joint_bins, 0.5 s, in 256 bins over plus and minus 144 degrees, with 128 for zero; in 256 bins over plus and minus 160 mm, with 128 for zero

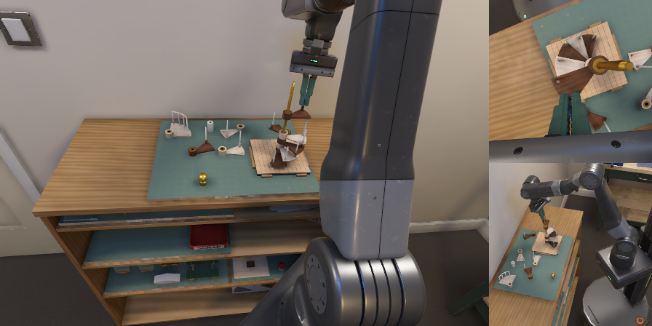R joints 41 36 72 3 84 14, 399 -365 1051, -12 18 -98, 82 57 0, 3. Torso joints 474. Base. Camera 75 242 1409, 48 -57 -67, -72 -69 7

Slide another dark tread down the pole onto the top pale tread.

128 130 130 128 124 128 0 128 128 128 128
